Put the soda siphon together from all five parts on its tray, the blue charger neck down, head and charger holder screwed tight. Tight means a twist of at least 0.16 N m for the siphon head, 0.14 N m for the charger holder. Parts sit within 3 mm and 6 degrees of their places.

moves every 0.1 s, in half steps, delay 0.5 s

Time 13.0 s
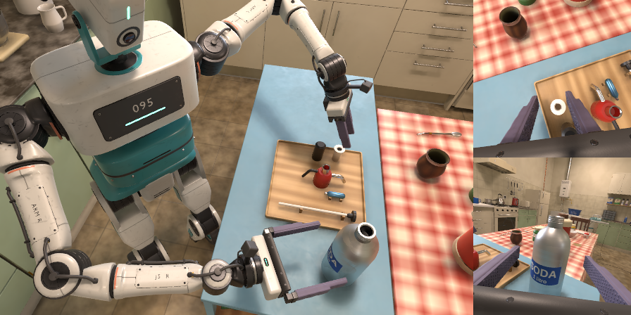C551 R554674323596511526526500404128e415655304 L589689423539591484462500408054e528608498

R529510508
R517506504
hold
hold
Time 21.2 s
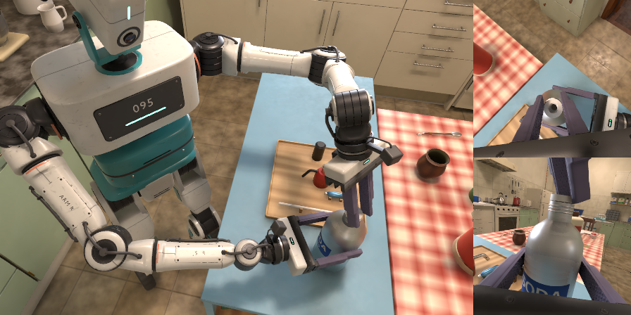C551 R569681338596511527527500404096e430661319 L566654333527591468422501437034e556620425

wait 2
L499490502
L503482507
L512476521502494504500
L525478537503488510500
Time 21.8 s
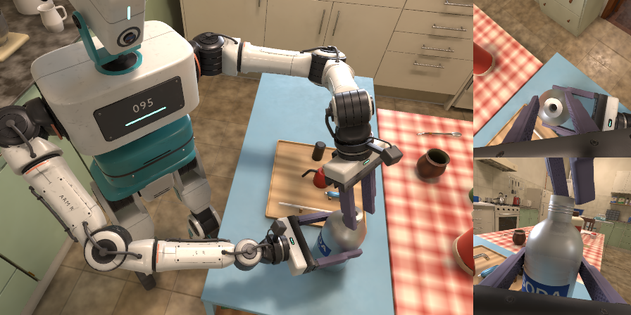C551 R569681338596511527527500404096e430661319 L566654333526591468422501437052e556620425

L539486552505482513500
L547500562506476516503
L549530566509470519500
L544562563512468521500
L535592551512466521495
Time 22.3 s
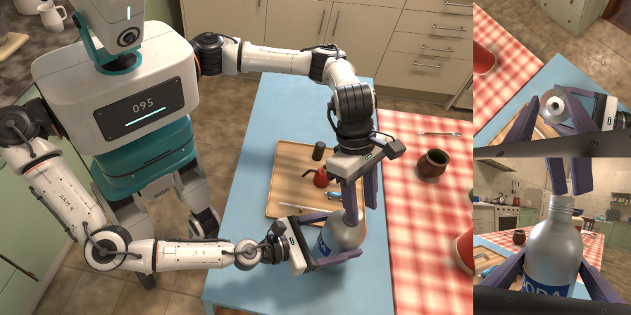C551 R569681338596511527527500404096e430661319 L567651336526591469423500436052e556619425

L527612541512464521494
L523622536515464518500
L520620531514466515500
L515606528511470512500
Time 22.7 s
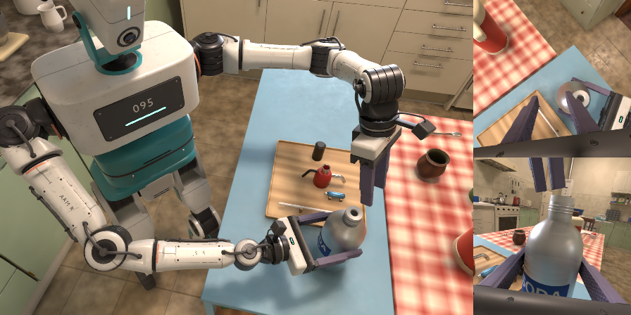C551 R569681338596511527527500404096e430661319 L577652349519595477436495423055e556619432

L513586524510476510500
L508560516508484506500
L506538509505490503500
L504518505502494501500
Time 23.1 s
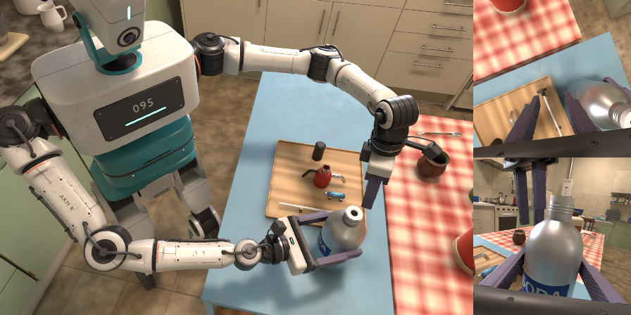C551 R569681338596511527527500404096e430661318 L583675359508599490460494409049e556626435

hold
hold
L500500500
hold
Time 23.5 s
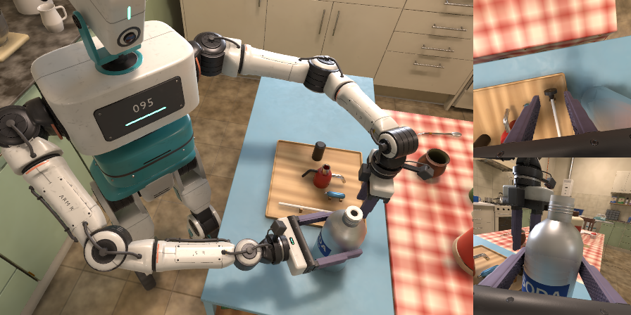C551 R569681338596511527527500404096e430661318 L586694364501600499477499403049e556632433

L500506500
L500514500
L500526500
L501540498
L503548500
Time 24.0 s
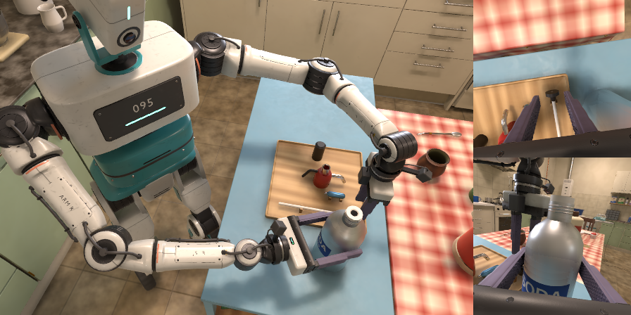C551 R569681338596511527527500404096e430661319 L586696364500600500480500402049e555633433

L502544501
L500534500
L500522500500500500500
L500512500
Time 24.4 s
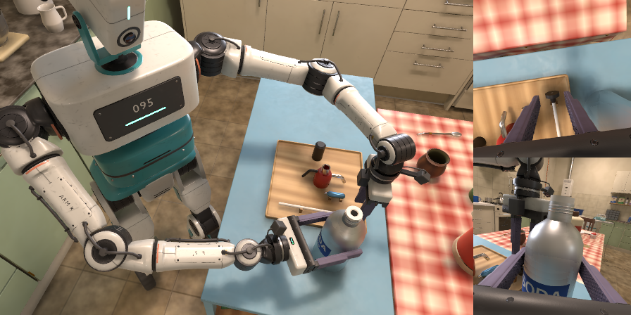C551 R569681338596511527527500404096e430661319 L586700364500600500480500402049e555634433

hold
hold
L500498500500500500460
L500500500500500500460
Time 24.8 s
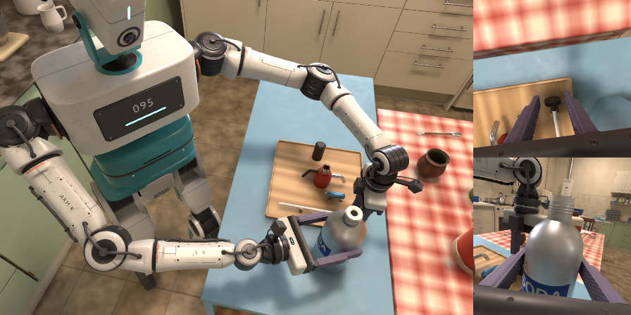C551 R569681338596511527527500404096e430661319 L587709364500600500480500402049e554638432

L500500500500500500460
L500500500500500500464
hold
hold
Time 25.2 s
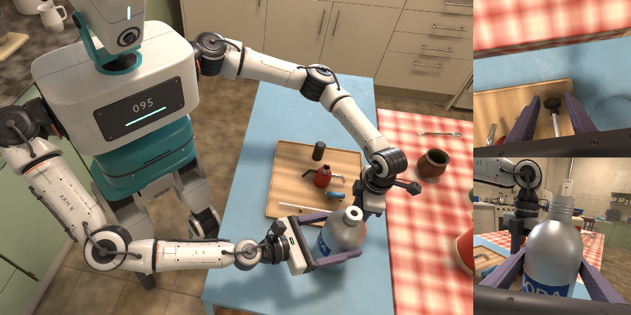C551 R569681338596511527527500404096e430661319 L587710364500600500480500402049e554638432

hold
hold
hold
L500490500
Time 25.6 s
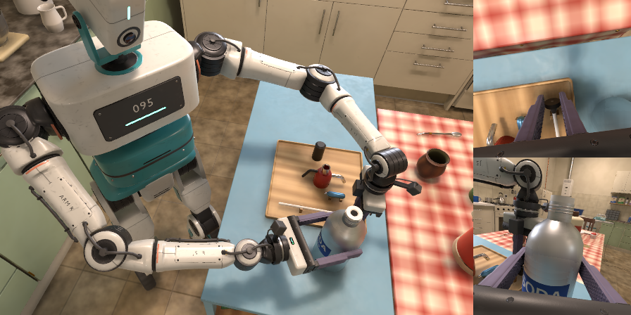C551 R569681338596511527527500404096e430661319 L587710364500600500480500402029e554638432

L498476499499502502500
L497456498493508503500
L496438495489514505500
L494414488480524508500
L489396485473534510500
L487384481463542511500
L483378478457548509500
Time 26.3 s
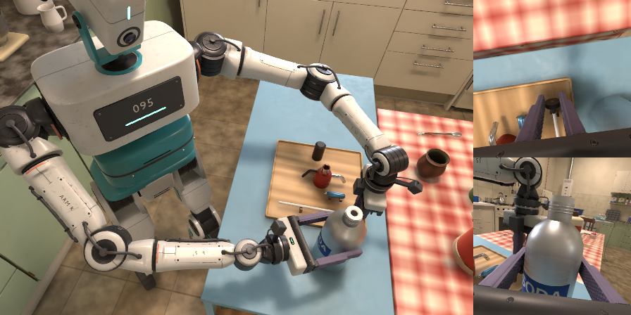C551 R569681338596511527527500404096e430661319 L587708364500600500479500402028e555637432

L485374477452550505500
L485374477450550501500e499478529
L485372477445548498500e500480524
L485370480445544495500
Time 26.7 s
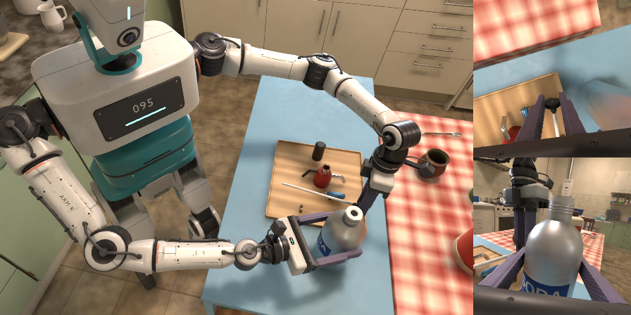C551 R569681338596511527527500404096e430661319 L585690362494599486463485408028e556632438

L485370480444540490500
L485368480442538486500
L487368481440536485500
L485368480439532482500
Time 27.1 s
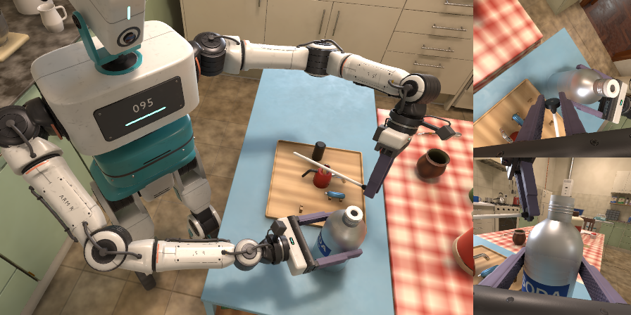C551 R569681338596511527527500404096e430661319 L582662357480588457434456439028e556627445

L483372478439526479500
L478380475437522478500
L469400464436518477500
L461424455438514476500
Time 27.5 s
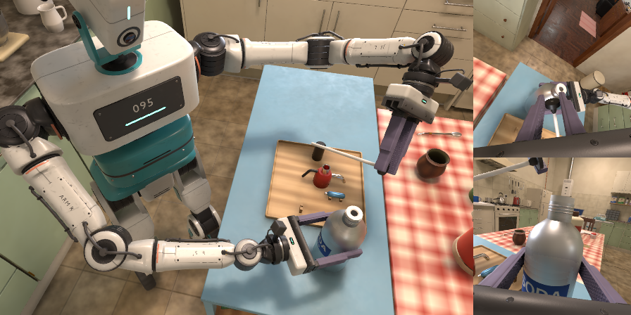C551 R569681338596511527527500404096e430661319 L578633353469566432418445485028e556624448

L456450454446508479500
L458472456456504483500
L465488463468504487500
L474496474480502491500
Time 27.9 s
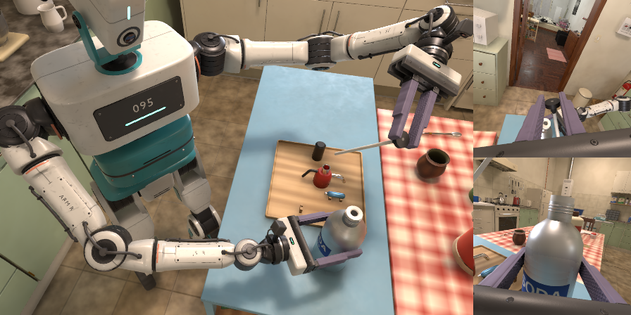C551 R569681338596511527527500404096e430661319 L575605348460536415411463526028e556624446

L486500488491500496500
L495502497
hold
hold
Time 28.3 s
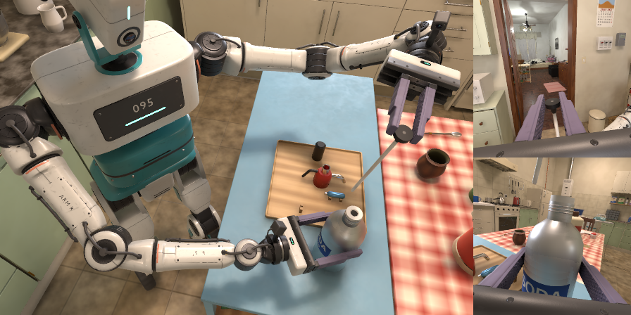C551 R569681338596511527527500404096e430661319 L566593338458507410409492542028e555633446

L500504500
L500510500
L500522500
L502534501
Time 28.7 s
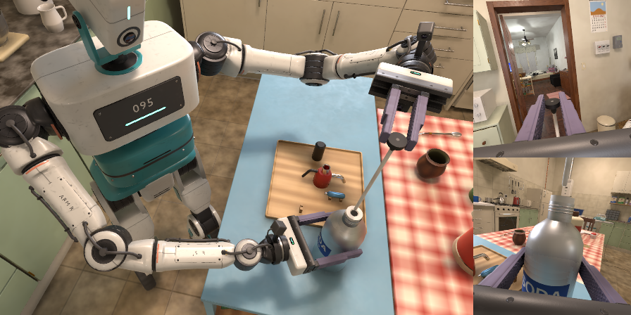C551 R569681338596511527527500404096e430661319 L562592335457500410410500543028e555636445

L502550501
L500566500
L500580500
L499592502
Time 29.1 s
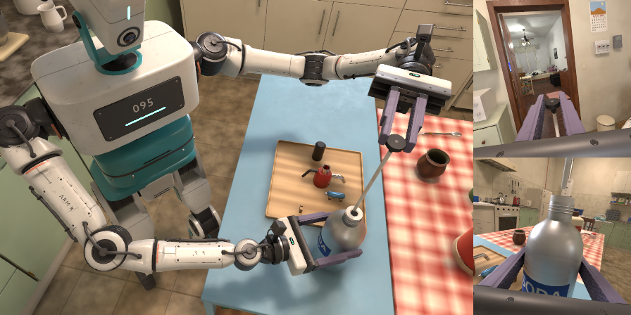C551 R569681338596511527527500404096e430661319 L562594335457500410410500543028e555637445

L499598502
L500598500
L498596499e484532513
L498596499
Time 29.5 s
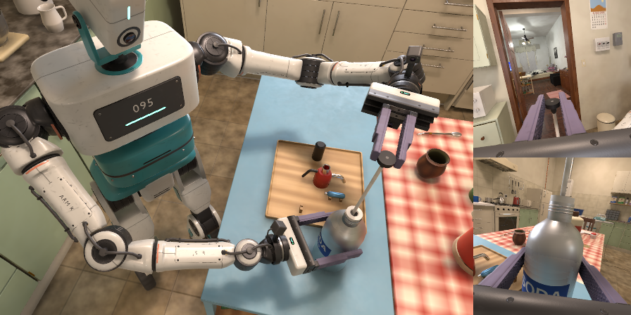C551 R569681338596511527527500404096e430661319 L562606335458500409409500542028e553642448

L500590500
L500578500
L500558500
L500540500
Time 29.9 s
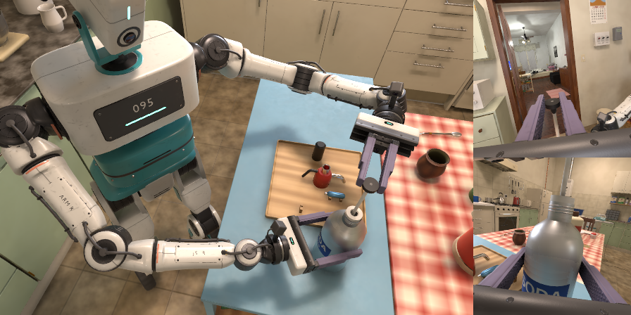C551 R569681338596511527527500404096e430661319 L562627335457500409409500543028e549651453

L500524500
L500514500
hold
hold
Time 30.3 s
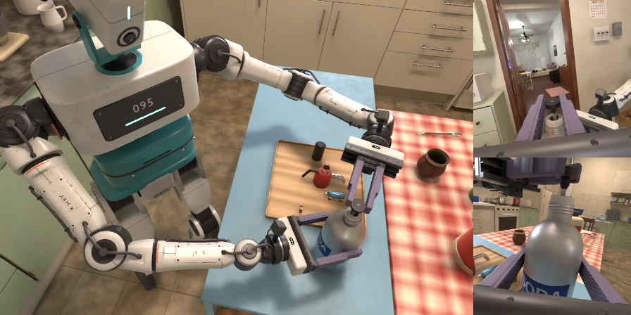C551 R569681338596511527527500404096e430660319 L562646335457500410410500543028e545658454

L500502500500500500524
hold
hold
hold
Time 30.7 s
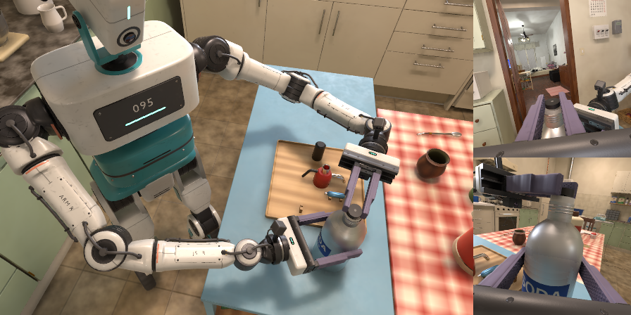C551 R569681338596511527527500404096e430660319 L562650335457500410410500543028e544660454

hold
hold
hold
hold
hold
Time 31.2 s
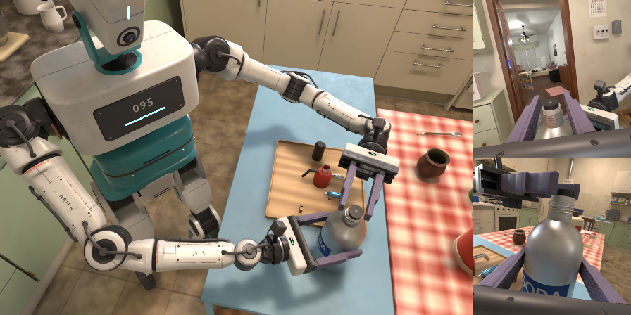C551 R569681338596511527527500404096e430660319 L562651335457500410410500543052e544660454

L504494505
L505486513503500500500
L509486526510500503500
L511492537520500507503
L510504549534498511500
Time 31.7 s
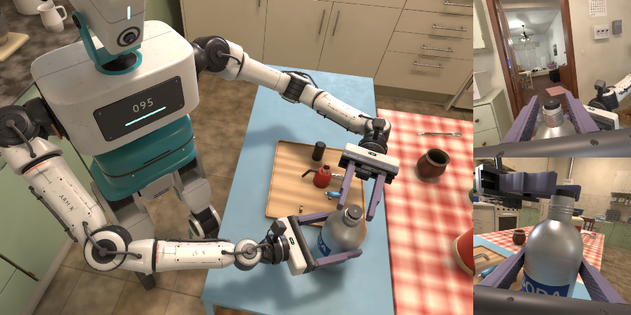C551 R569681338596511527527500404096e430660319 L562651335457500409409500543052e544660454

L507518559547496516497
L504536567563490522500
L502552570573482525492
L502558573576474524500
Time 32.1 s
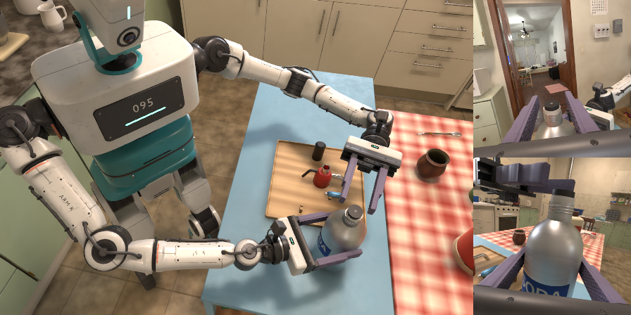C551 R569681338596511527527500404096e430660319 L564648339458504410409496542052e545657456

L503558576577470523500
L505558577575464519500
L505558577574458513500
L503556578572452509500
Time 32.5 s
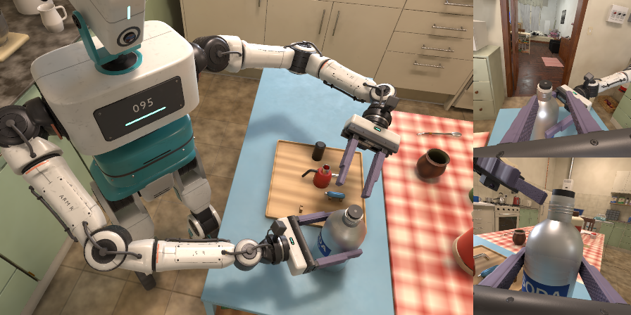C551 R569681338596511527527500404096e430660319 L565654352460534415410468530052e547643468

L505554579570448505496
L507552581566446500500
L506550578562446495495
L503542568553450491505
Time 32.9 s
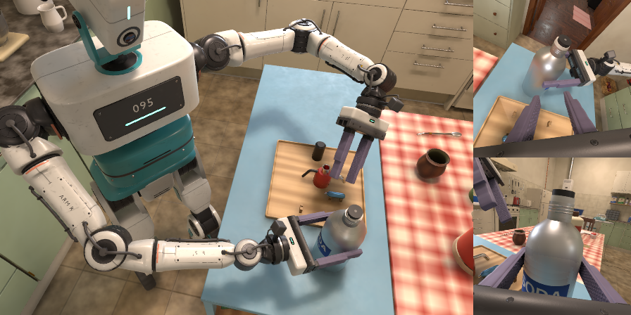C551 R569681338596511527527500404096e430661319 L566667369471572437415450482047e547628475

L502532556542458488500
L503522541530470489500
L502516526519480494500
L499508512510490497500
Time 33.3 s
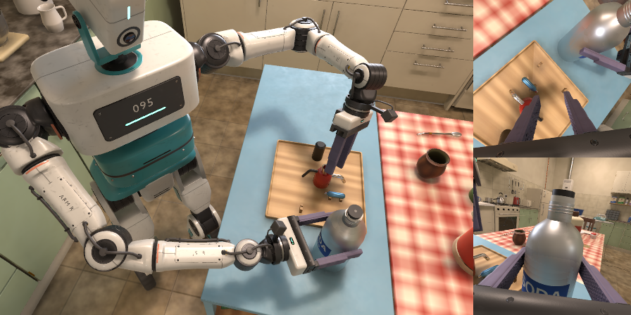C551 R569681338596511527527500404096e430661319 L567678387487595472434471430047e547627475

L499502504
hold
hold
L500508500
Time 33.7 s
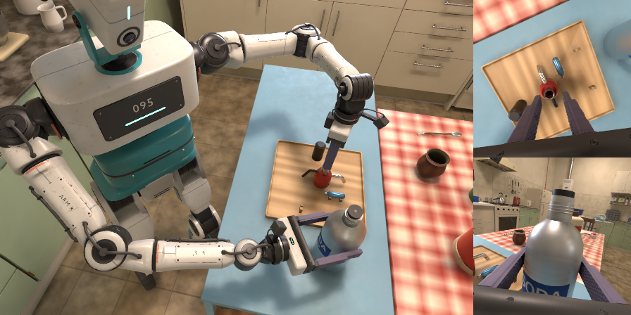C551 R569681338596511527527500404096e430661319 L567685398499600497456497410042e549630471

L501518498
L501528498
L500536500
L500538500
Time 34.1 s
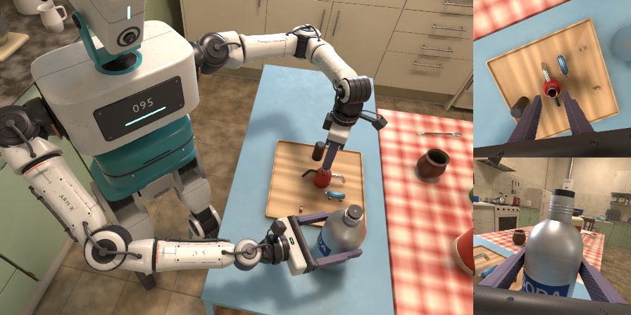C551 R569681338596511527527500404096e430661319 L567685399500600500459500409042e549630471

L500534500
L500522500
L500514500
hold
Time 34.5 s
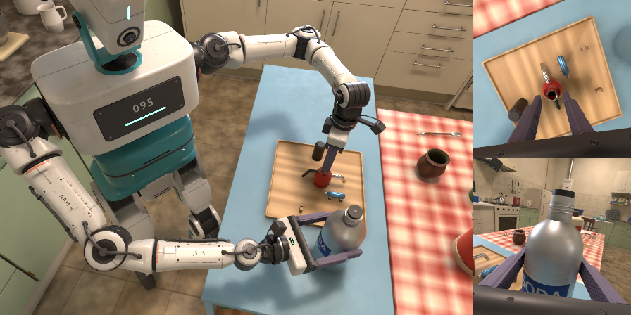C551 R569681338596511527527500404096e430661319 L567690399500600500459500409042e549631471

hold
L500500500500500500460
L500500500500500500460
L500500500500500500460
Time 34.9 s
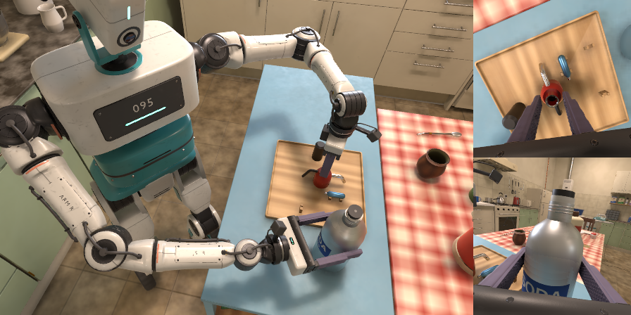C551 R569681338596511527527500404096e430661319 L568696399500600500459500409042e548632471

hold
L500500500500500500470
hold
hold
hold
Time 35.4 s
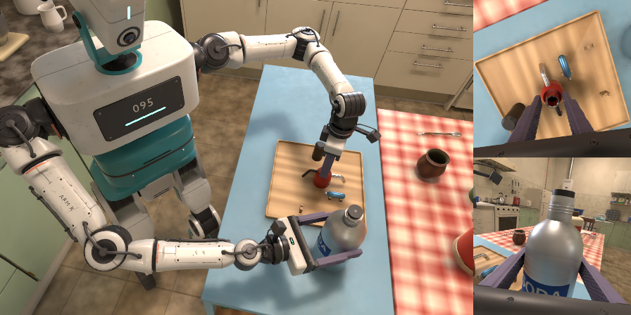C551 R569681338596511527527500404096e430661319 L568697399500600500459500409041e548632471

L500488500
L500474500
L500456497500496500500
L499438492500490500500
L498418479500478500500
L499408467500466500500
L497404456500454500500e524494431
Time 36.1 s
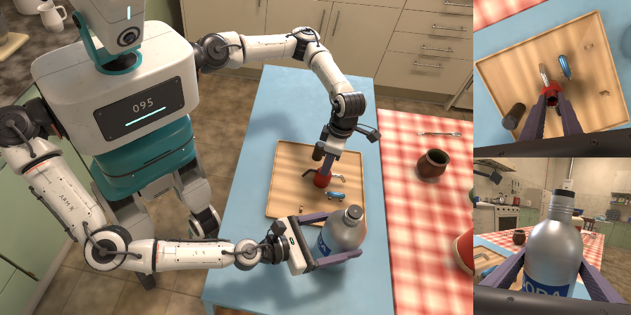C551 R569681338596511527527500404096e430661319 L567696399500600500459500409024e548632471

L495406448500444500500e526466425
L496412446500442500500e522446435
L498418447500442500500e516434446
Re502500501 L497418449498442499500e509424450
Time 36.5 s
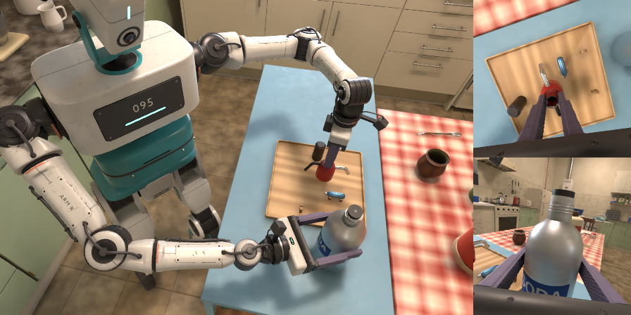C551 R569681338596511527527500404096e430661319 L567683397500600500467500406024e550632468

L496410441498436499500e502414445
L495400431498428499500e494404432
L495406421498422499500e486410419
L493424412500422497500e477422415
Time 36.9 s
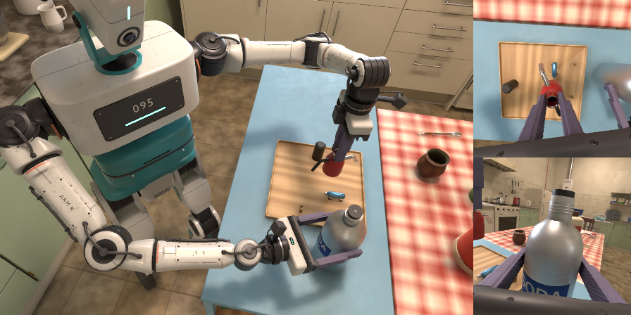C551 R569681338596511527527500404096e430661319 L567662386500600501506501400024e555626453

L492450404500424497500e467428411
L491472395498424499500e457432411
L493492399498432499500e454446416
L496504412498444499500e455464422
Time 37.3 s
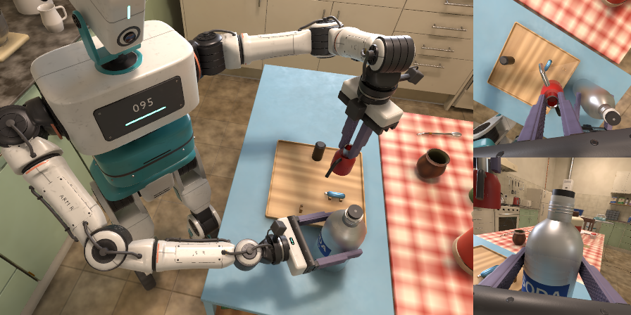C551 R569681338596510527527500404096e430661319 L566643373499600501552501415024e556608440

L497508434497460498500e468484441
L497508456497474498500e481496462
L498506479498488499500
hold
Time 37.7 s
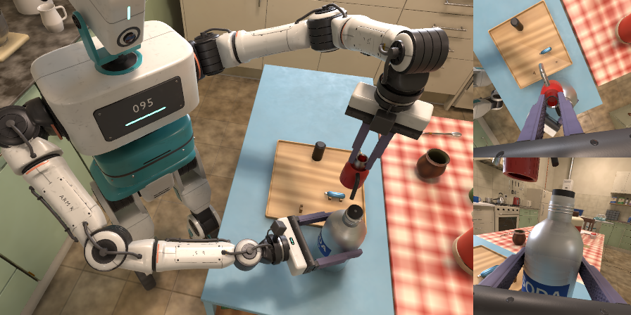C551 R569681338596510527527500404096e430661319 L564631352499600501591501458024e549591419

hold
L500500500
hold
hold
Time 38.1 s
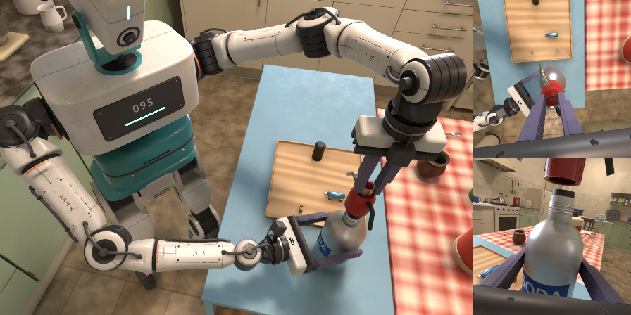C551 R569681338596510527527500404096e430661319 L563632337500600500600500490024e541586406

L499502502
L499506502
L500510503
L500516503
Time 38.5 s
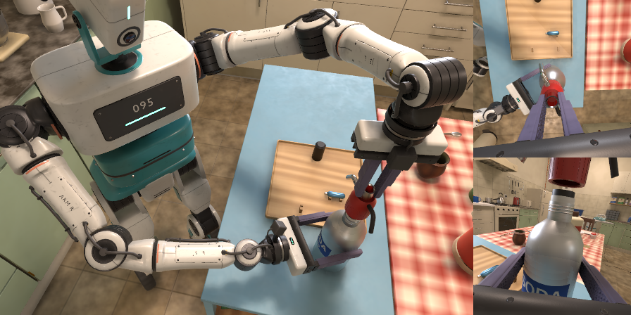C551 R569681338596510527527500404096e430661319 L563632336500600500600500491024e541587405

L499522502
L500524500
L500524500500500503500
L500520500
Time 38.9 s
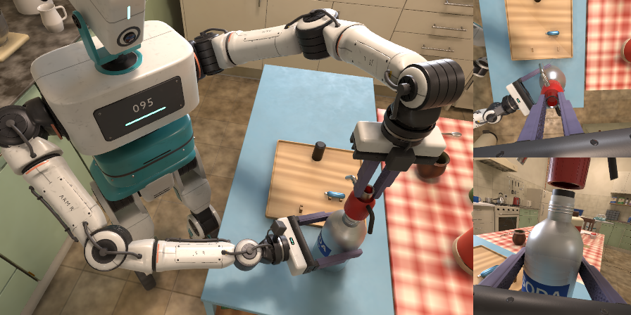C551 R569681338596510527527500404096e430661319 L563633337501600500600499491024e541587405

L500514500500500500500
L497510500
hold
hold
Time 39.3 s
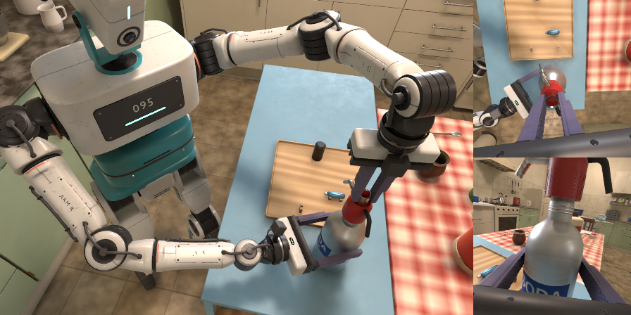C551 R569681338596510527527500404096e430661319 L563638337500600500600500491024e543589407

hold
L498506499500528500500
L498506499500560500500
L500506500502588501500
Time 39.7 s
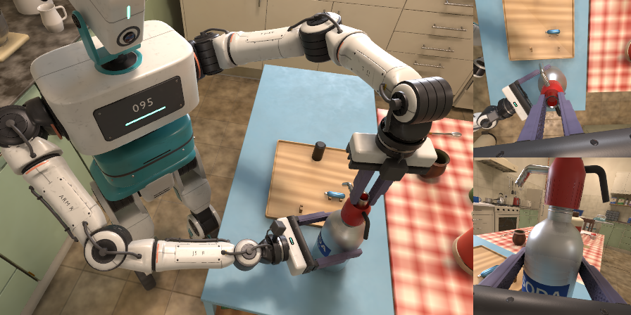C551 R569681338596510527527500404096e430661319 L563640337500600500600500491024e544590407

L500504500502606501500
L498504499500614500500
L497504500500614500500
L500504500500614503500
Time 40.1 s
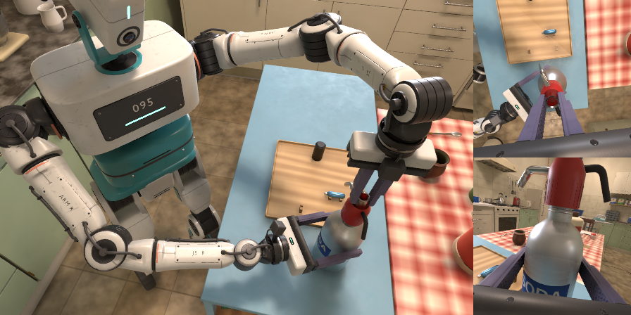C551 R569681338596510527527500404096e430661319 L563640337500600500597500477024e544590407

L500504500500616503500
L497504500500616500500
L497504500500616500500
L498504499502616501500
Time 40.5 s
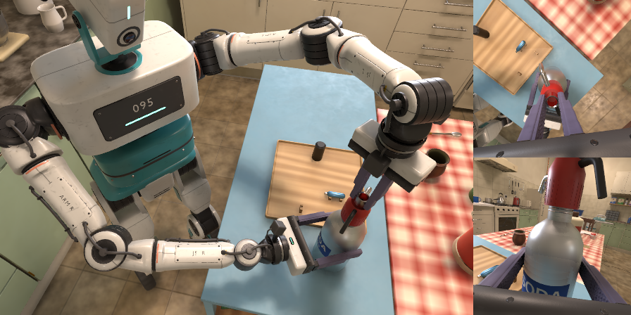C551 R569681338596510526527500404096e430661319 L563640337500600500553500415024e544592407

L500502500500616503500
L498502499502616501500
L497502500502614501500
L497502500502614501500e500500500
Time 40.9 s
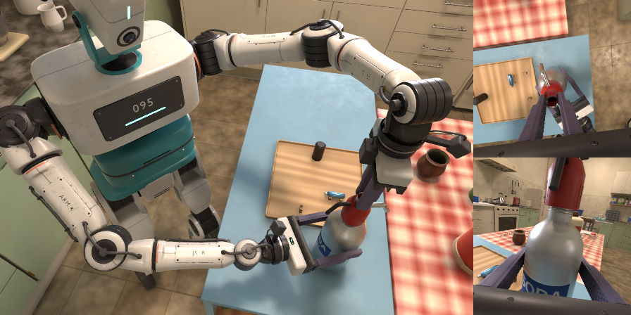C551 R569681338596510526527500404096e430661319 L563640337501600500470500405024e545593407

L500502500500614503500
L500502500502614501500
L497502500502614501500
L497502500502614501500
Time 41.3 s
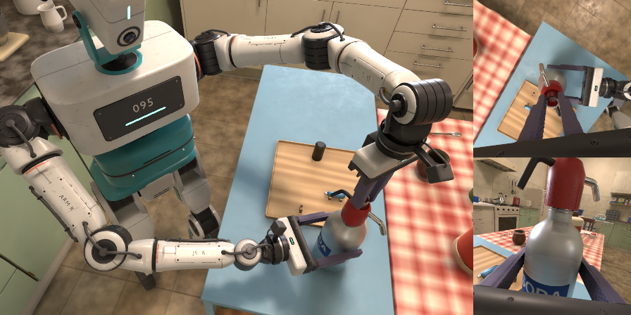C551 R569681338596510527527500404096e430661319 L564641337501600500408501462024e545595406

L500502500502614501500
L500502500502614501500
L497502500502614501500
L497502500502614501500
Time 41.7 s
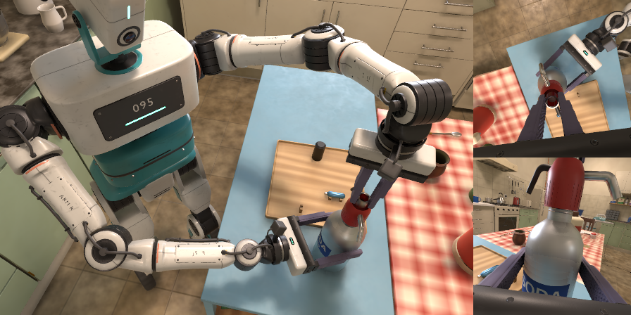C551 R569681338596510527527500404096e430661319 L564641337501600500411501545024e546595406

L497502500502614501500
L499502502502614501500
L499502502500610500500
L499502502500594500500
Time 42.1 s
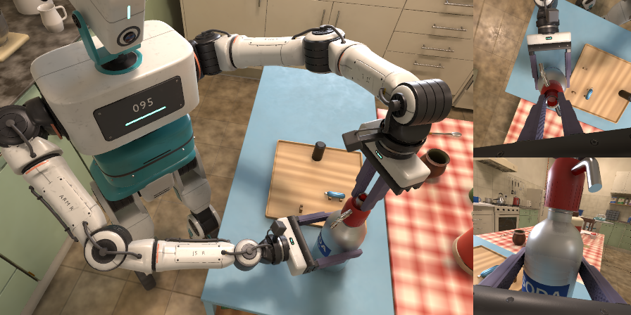C551 R569681338596510527527500404096e430661319 L563641337500600500477500597024e546597406

L498502499502574501500
L498502499502542501500
hold
hold
